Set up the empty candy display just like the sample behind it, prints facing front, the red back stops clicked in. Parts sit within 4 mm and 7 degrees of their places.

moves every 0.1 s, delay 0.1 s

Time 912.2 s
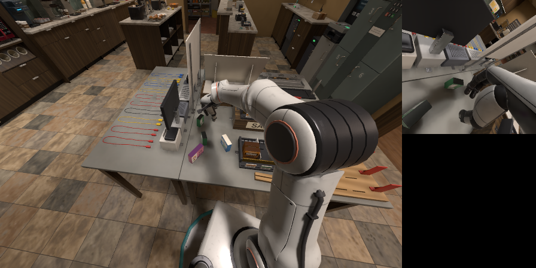C550 R512644411522597511449502586045t521533677i533599678m509599678r486557594l470555585e537540286

R481503517502478500500
R480504517502477500500
R480507518502477501500
R481513518502477501500
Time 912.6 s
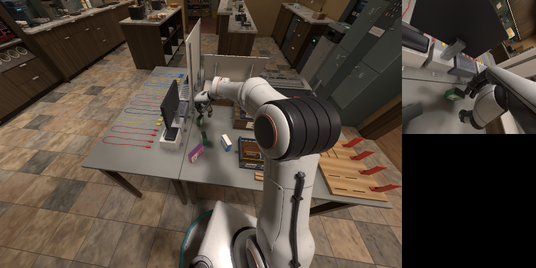C550 R503645420519596520423502563045t521533677i533599678m509599678r486557594l470555585e536546296

R485517515502481501500
R490518509502489502500
R496513503501495502500
hold
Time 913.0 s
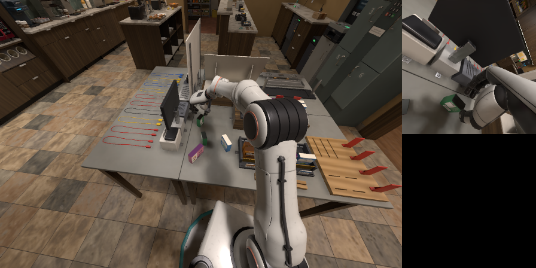C550 R496653426514596526410501544045t521533677i533599678m509599678r486557594l470555585e536553304

R501500499
hold
hold
R500502498501503500500
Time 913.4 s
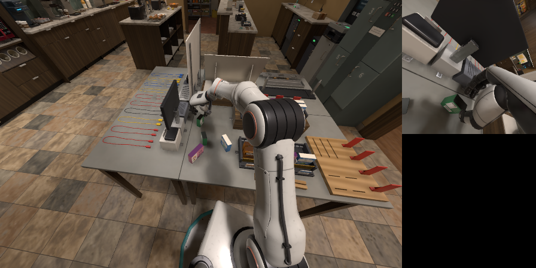C550 R496653426513596526410500543045t521533677i533599678m509599678r486557594l470555585e536553304

R501506497501506500500
R500513496501507500500
R500517497501505500500
R500517498500503500500
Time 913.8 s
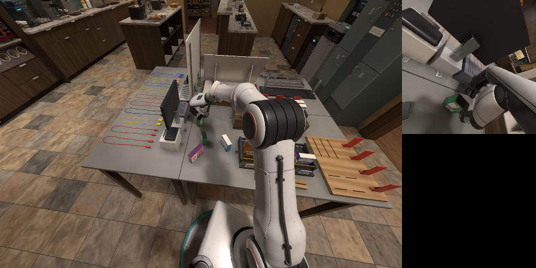C550 R496658425515595526414500550045t521533677i533599678m509599678r486557594l470555585e535553304

R501512499
R501506498
hold
hold
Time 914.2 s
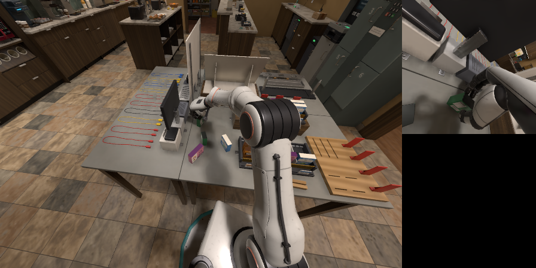C550 R497663425515596525414500552045t521533677i533599678m509599678r486557594l470555585e534554305

hold
Rt500504500i500498500m500497500
Rt500506500i500496500m500495500
Rt500506500m500495500
Rt500505500i500496500m500495500
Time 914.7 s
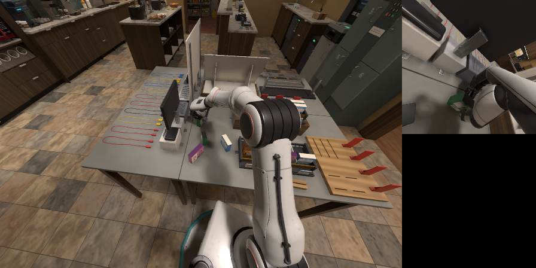C550 R497663425515596526414500552036t522538677i533596678m509595678r486557594l470555585e534554305

Rt500505500i500496500m500495500
Rt500505500i500496500m500495500
Rt500504500i500496500m500495500
Rt499500500i500496500m500499500
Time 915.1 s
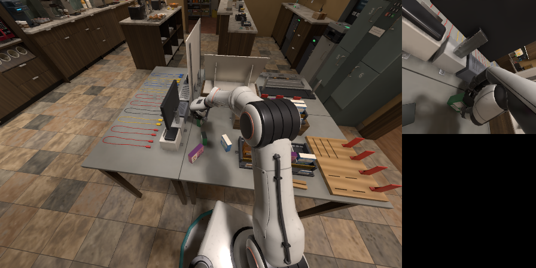C550 R497663425515596526414500552026t522543677i533591678m509590678r486557594l470555585e534554305

Ri500496500
Ri500499500
Rt501510497i500498499m500495498r500500499l501500499
Rt502518495i499495498m499492497r500500496l501500496
